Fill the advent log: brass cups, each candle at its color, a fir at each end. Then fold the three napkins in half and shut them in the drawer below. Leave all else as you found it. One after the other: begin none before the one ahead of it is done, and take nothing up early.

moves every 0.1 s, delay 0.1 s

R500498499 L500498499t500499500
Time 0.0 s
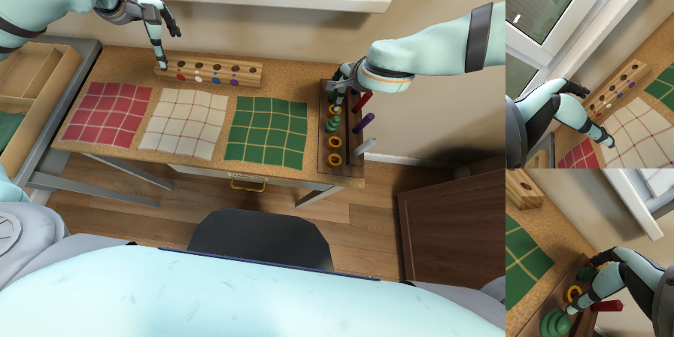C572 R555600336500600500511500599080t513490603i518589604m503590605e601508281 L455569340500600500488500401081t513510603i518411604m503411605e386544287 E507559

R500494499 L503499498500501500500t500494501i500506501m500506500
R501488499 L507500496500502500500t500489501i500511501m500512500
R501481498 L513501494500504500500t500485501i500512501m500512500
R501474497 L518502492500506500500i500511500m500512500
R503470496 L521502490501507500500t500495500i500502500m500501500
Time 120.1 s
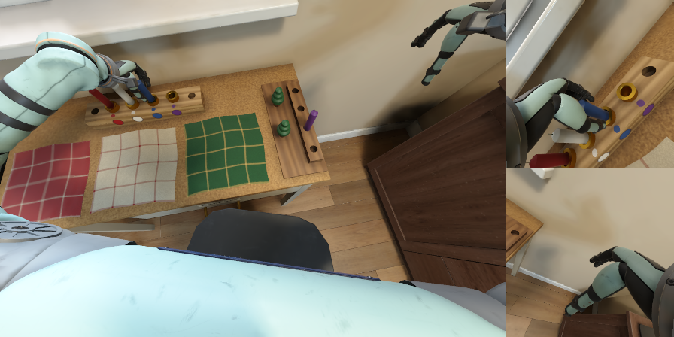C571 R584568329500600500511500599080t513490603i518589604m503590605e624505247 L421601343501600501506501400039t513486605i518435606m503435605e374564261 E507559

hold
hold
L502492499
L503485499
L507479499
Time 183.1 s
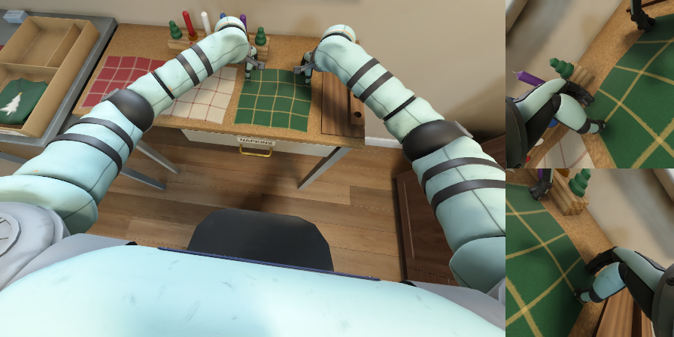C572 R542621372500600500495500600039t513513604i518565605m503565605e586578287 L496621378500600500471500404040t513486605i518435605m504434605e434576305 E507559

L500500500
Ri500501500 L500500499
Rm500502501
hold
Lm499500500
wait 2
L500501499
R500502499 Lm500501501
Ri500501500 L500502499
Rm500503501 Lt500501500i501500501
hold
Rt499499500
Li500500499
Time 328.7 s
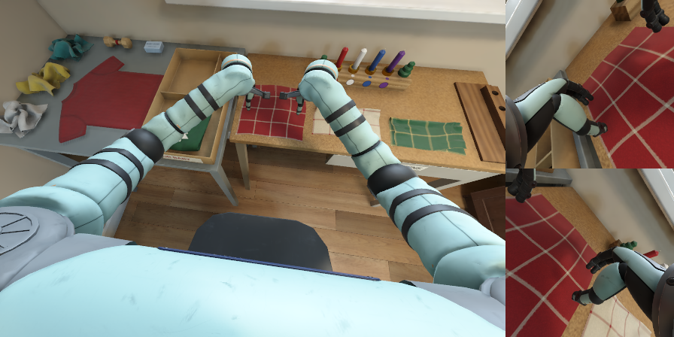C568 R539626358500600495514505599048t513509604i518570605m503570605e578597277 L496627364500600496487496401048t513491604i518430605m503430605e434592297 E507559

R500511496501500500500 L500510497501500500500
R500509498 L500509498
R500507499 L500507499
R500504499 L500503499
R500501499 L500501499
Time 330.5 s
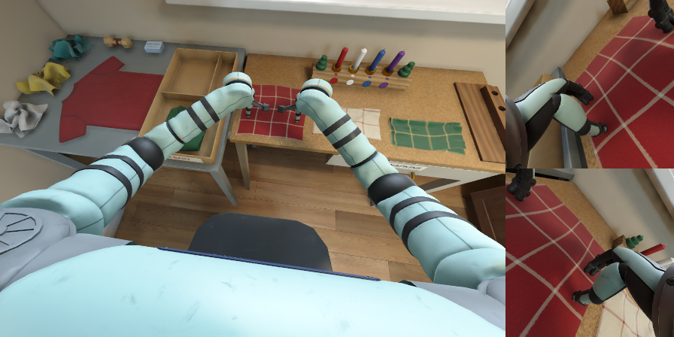C568 R539633357500600499515501599039t513509604i518558606m503563606e579600274 L496634363500600499488499401049t513491604i518430605m504431605e433595295 E507559

Lm500498501
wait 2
Lm500498501
hold
Li500507500m500506500
Li500509501m500508501
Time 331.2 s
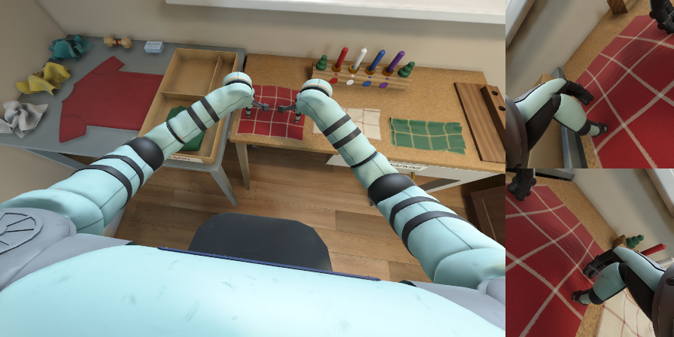C568 R539634357500600499515501599034t513509604i518554605m503557605e579600274 L496634363500600499488499401049t513491604i518430605m504430605e433595295 E507559

Li500509501m500508501
Li500509500m500509500
Li500508499m500510500
Li500506499m500510499
Lm500510499
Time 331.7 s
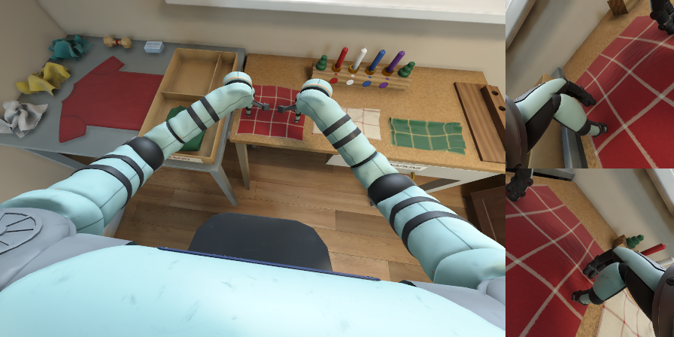C568 R539634357500600499515501599034t513509604i518554605m503557605e579600274 L496633363500600500488500401040t513491604i518444606m503434607e433595295 E507559

Lm500511499
Lm500509499
hold
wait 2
R500499499t500504500i500512500m500510500 L500500498499499500500t500497500i500488500m500492499
R500497499500500499500t500502500i500513500m501514499 L500498498499499501500t500498500i500487500m500490499
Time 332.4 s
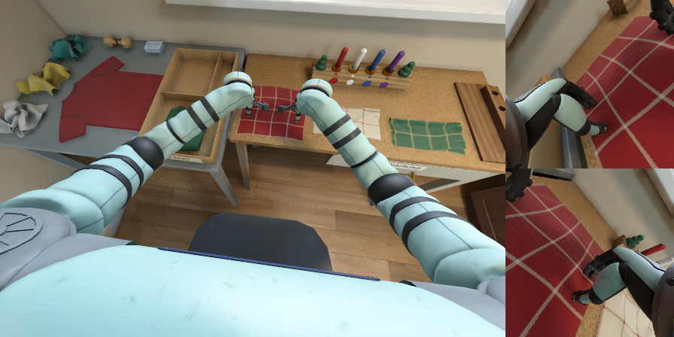C568 R539634357500600499515501599034t513509604i518554605m503557605e579600274 L496633363500600499488499401036t513491604i518446605m503440606e433595295 E507559

R500495499i500513500m501516499 L500496499m500488498
R500493500499501498500m500507500 L500494500499500502500i500494500m500494499
R500493501i500502500m500500501 L501493501i500498500m500499500
R501494503499500499500m500497500 L501494502500499501500m500502501
R501495504m500497500 L501496503500499501500
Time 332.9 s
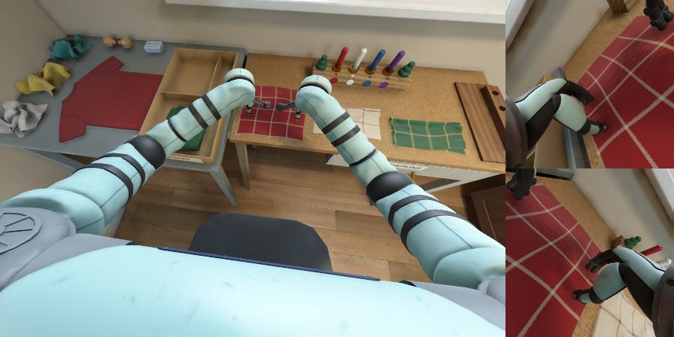C568 R539632357502600498516502599046t513511604i518568605m504571605e578600275 L496632363498600498488498401046t513489604i518432605m503430604e435594296 E507559

R501497504 L501497504m500502500
R501499504 L501499504
R501501504 L501502503
R501504502 L500504501
R500505500 L500504499
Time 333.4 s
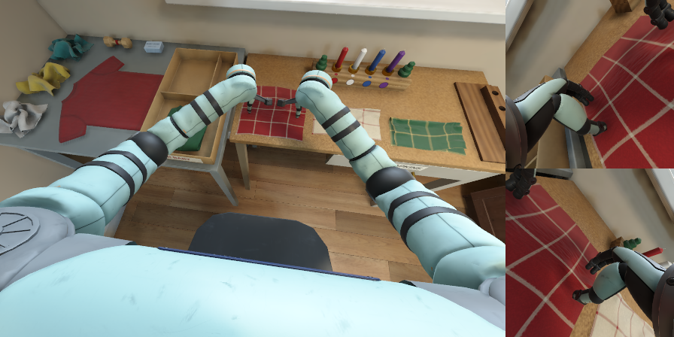C568 R540631360503600497515502599044t513511604i518568605m504568605e577598277 L496632366497600498489497401045t513489604i518432605m503432605e436593297 E507559

R500504499 L500504499
R500503499 L500503499
R500502499 L500502499
R500502499 L500503499
hold
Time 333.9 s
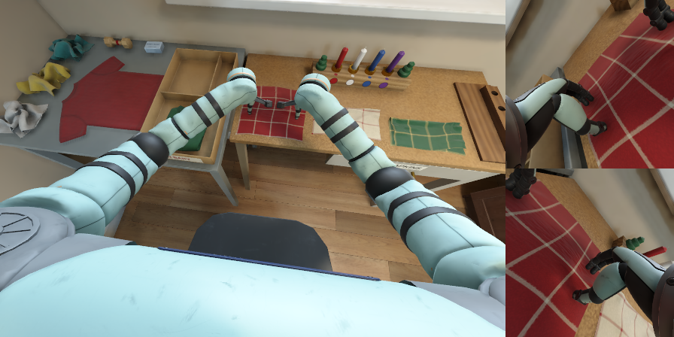C568 R540634360503600498515502599045t513511604i518568605m504568605e577598277 L497634366497600499489498401045t513489604i518432605m503432605e437594297 E507559

Ri500499500
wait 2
Ri500492500m500492500
Ri500492501m500492501
Rm500492501 Li501499501m501500501
Rm500491500
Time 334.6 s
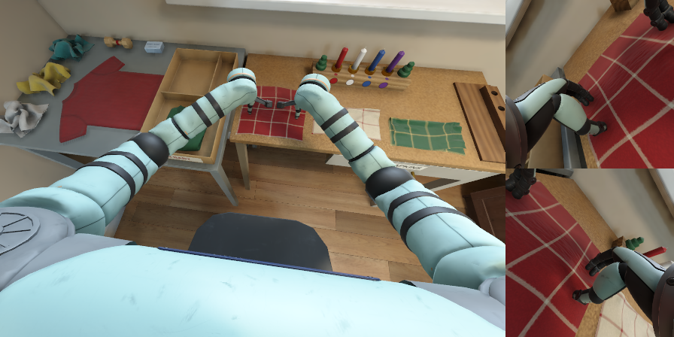C568 R540634361503600498515501599041t513511604i518567606m504562606e577598277 L497634366497600499489499401044t513489604i517433605m503433605e437594297 E507559

Rm500493499
hold
Lm500499500
Rm500499500 Li501498500
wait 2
L500502499
R501502498499500501500 L500502499498501499500
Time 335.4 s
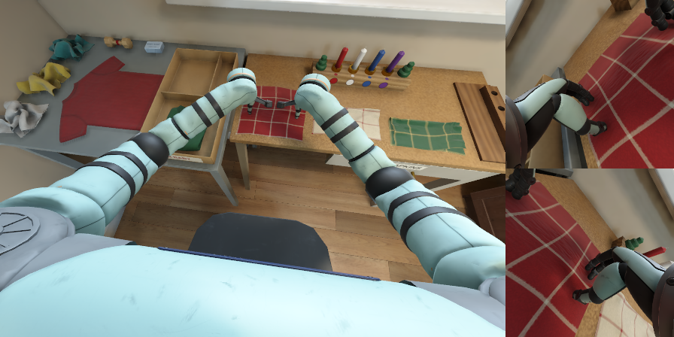C568 R540633361503600499516501599036t513511604i517566606m504554605e577598277 L497634366497600499490499401044t513489604i518433605m504433605e437594297 E507559

hold
hold
L500501499499500500500
Li501498500
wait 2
Li500508501m500508501
Ri500493500
Lm499508501
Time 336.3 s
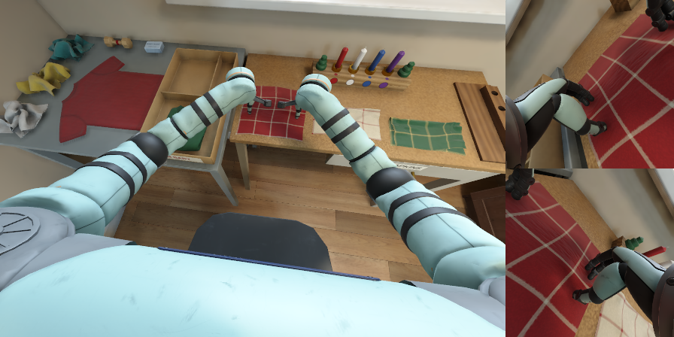C568 R540633360502600499516501599036t513511604i518566607m504554605e578598277 L497633366498600498489498401043t513489604i518434606m504434606e436594297 E507559

Ri500493500 Li500510499m500510499
R500502498 Li500508499m500510499
Lm500510499
Ri500492500 Lm500510499
hold
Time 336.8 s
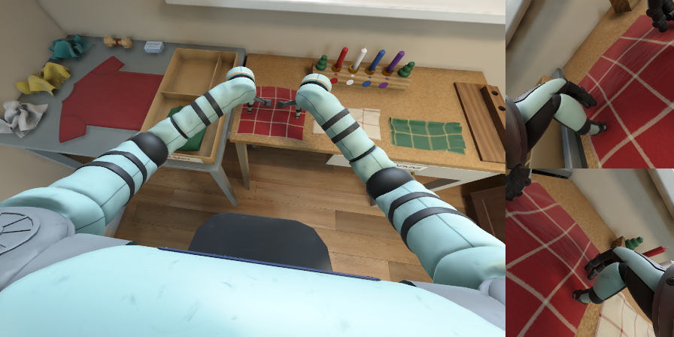C568 R540633360502600499516501599036t513511604i518566607m504554605e578598277 L497633366498600498489498401035t513489604i518446605m503438606e436593297 E507559

hold
hold
Ri500492500
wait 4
Ri500492500
Rt500504500i500500498m500510500 Lt500497500i500489500m500493499
R500502498498500501500t500499500i500506496m500514500 L500501498t500502500i500483500m501485498
R500500498497500501500t500494500i499511495m500515500 L500499498498500500500t500505500i500482500m501480498
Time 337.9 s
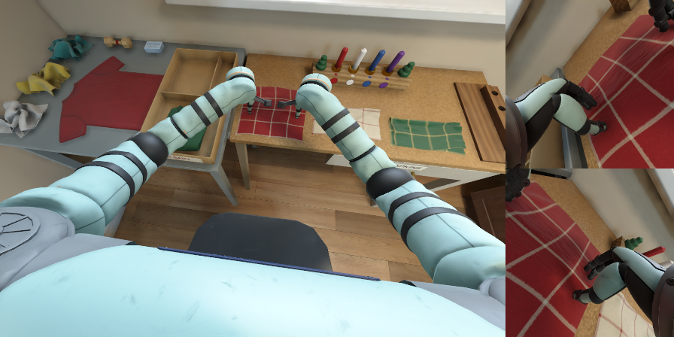C568 R540633361502600499516501599036t513511604i518565608m504555605e577598277 L497634366498600498489498401033t513489604i518445605m503442606e436593297 E507559

R500498499497499501500i499509496m500512500 L500496500497500500500t500506500i500482500m501481498
R500495500497499501500t500495500i500505499 L500495501i500486499m500493500
R500494500497500500500i500500501 L500494501498500500500i500495500m500502501
R500494500498500501500 L500494501498500500500i500501500
R500496501498500501500 L500496501m500504501
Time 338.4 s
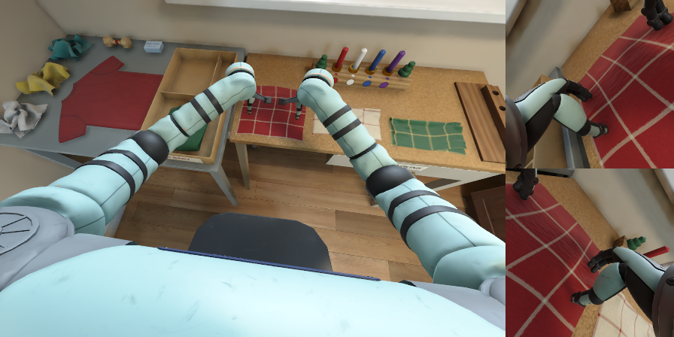C568 R540632360500600494515506599055t513506604i518575604m503572605e577597277 L497632366498600494489494401058t513494604i518423605m504423604e437592298 E507559

R500498502i500499501 L500497502499500500500i500503500
R500498502 L500498502
hold
L500499499
hold
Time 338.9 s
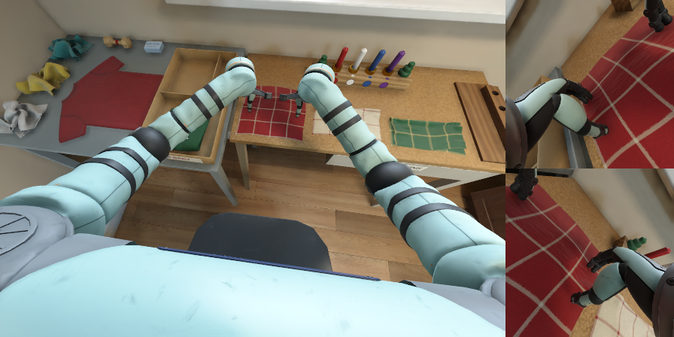C568 R540631361500600492515508599055t513506604i518573605m503573605e576596279 L497631367498600493489492401055t513494604i518427605m504426605e438591299 E507559

hold
R500500499 L500500499
R500501499 L500501499
R500502499 L500502499
R500503499e502497502 L499503499
R500503498 L499503499
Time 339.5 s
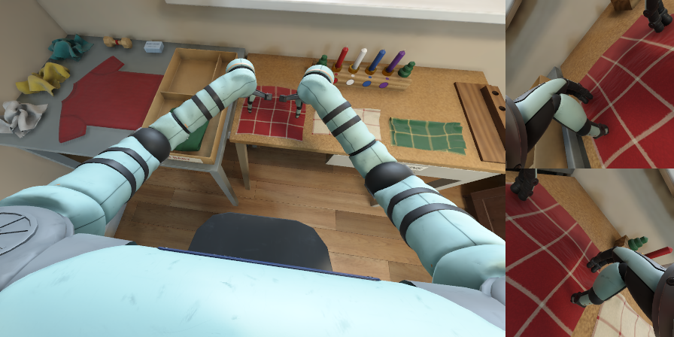C568 R540633361500600492515508599055t513506604i518573605m503573605e576596279 L497633367498600492489492401055t513494604i518427605m504426605e438591299 E507559

R501503498 L500503498
R500503496 L500503496
R500503494i500499500 L499503494m499501500
R500503493 L499503493
R500503492 L499503492m499505501
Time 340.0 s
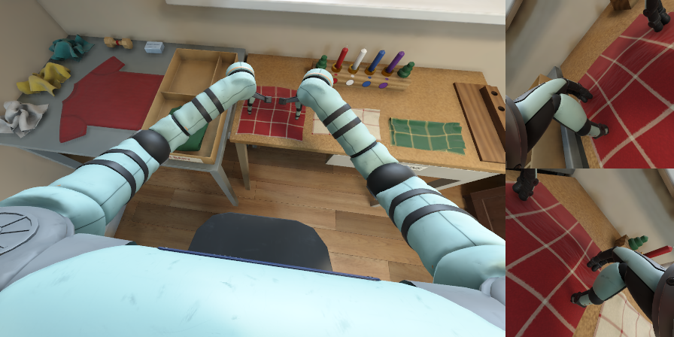C568 R540633361500600493515507599057t513506604i518575605m504576605e577596279 L497633367498600494489494401058t513494604i518426605m504423605e438592298 E507559

R499503492i500497500m499495501 L499502492i500503500m499507501e496501500
R499503492i500497500m499492501 L498502492m500509501
R499503492m499489501 L499503492i500501500m500512500
R500503493i500501500m500486500 L499503493m500514500
R500503494i500501500m500484500 Lm500515500
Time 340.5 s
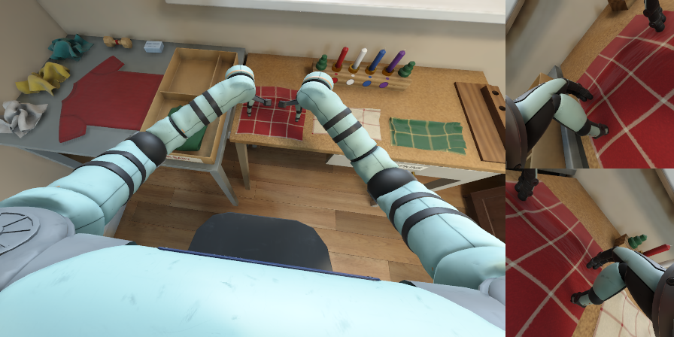C568 R539633358500600494515506599059t513506604i518572605m503582605e578598276 L496633364498600494489494401058t513494604i518428605m503420605e436593297 E507559

Rm500482500 L499503496m501516500
Rm500483499 Lm501516500
Rm500484499 Lm501516500
Rm500486499
Rm500496500 L500503497m500514499
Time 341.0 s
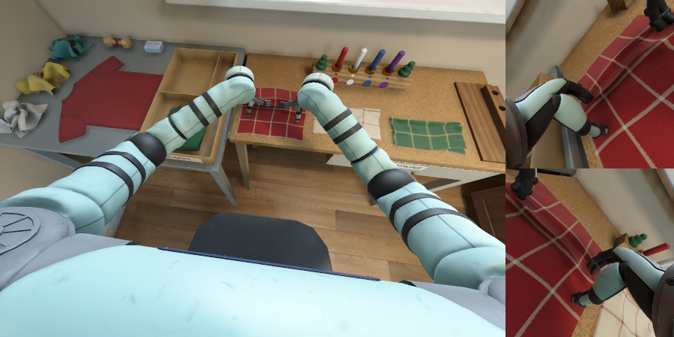C568 R539633357500600494515506599051t513506604i518574605m503565604e578599276 L496633363498600494488494401055t513494604i518428605m504427605e435594297 E507559

Rm500507501
Rm500510501 Lm500510499
Lm500505499
Ri500497500m500506500 Lm500494501
R500503499 Lt500497500i500505501m500503501
